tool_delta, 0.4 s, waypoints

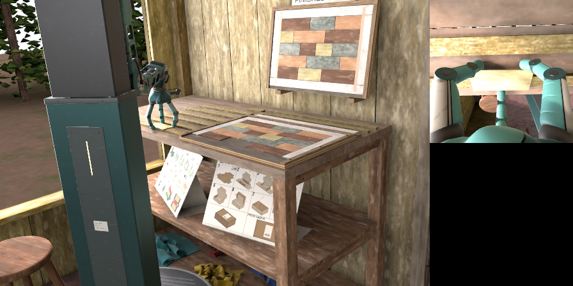R -249 434 1736, 0 100 0, 16 0 -99, 75, tips 0 -45 152, 40 23 153, -40 23 152. Base. Camera 452, -2 29 96, 100 8 0

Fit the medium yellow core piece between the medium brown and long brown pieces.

R500500494500500500479t500504499i493496499m507496499 B500500500
